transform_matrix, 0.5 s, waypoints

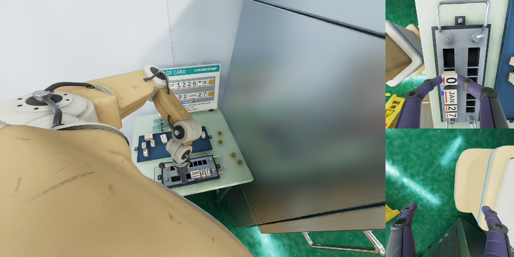R -3 -304 596, 0 0 -100, 0 100 0, 126, tips 0 -74 146, 0 74 147. L 201 240 912, 0 0 -100, 58 81 0, 27, tips 0 22 146, 0 -22 146. Base. Head 43 50. Camera 69 52 1523, 46 44 -77, 68 -73 0
right matrix: -1.000 0.000 -0.002 -0.003 0.000 1.000 -0.001 -0.304 0.002 -0.001 -1.000 0.596; gripper: 0.126; thumb: 0.000 -0.074 0.146; index: 0.000 0.074 0.147
left matrix: -0.812 0.584 -0.001 0.201 0.584 0.812 0.001 0.240 0.002 0.000 -1.000 0.912; gripper: 0.027; thumb: 0.000 0.022 0.146; index: 0.000 -0.022 0.146
base: 0.000 0.000 0.000
head: 0.754 0.880

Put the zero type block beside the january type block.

left matrix: -0.812 0.584 -0.002 0.199 0.584 0.812 0.001 0.241 0.002 0.000 -1.000 0.903; gripper: 0.012; thumb: 0.000 0.013 0.143; index: 0.000 -0.008 0.141
